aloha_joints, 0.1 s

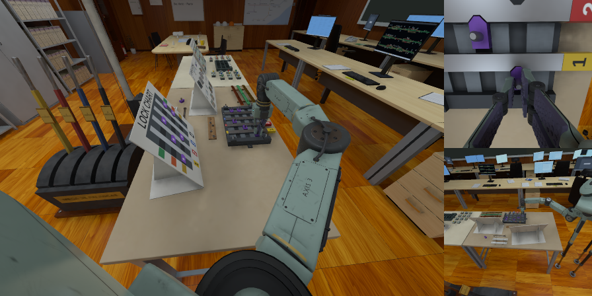R joints 15 102 -95 56 -77 93 9, 873 146 52, 1 0 -100, 51 -86 0, 9. Torso joints 621. Base. Camera 230 37 515, 65 32 -68, 44 -90 0
[0.270, 1.781, -1.651, 0.973, -1.352, 1.616, 0.160, 0.08, 0.621, 0.000, 0.000, 0.000]

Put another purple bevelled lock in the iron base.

[0.269, 1.782, -1.651, 0.972, -1.352, 1.618, 0.160, 0.17, 0.621, 0.000, 0.000, 0.000]
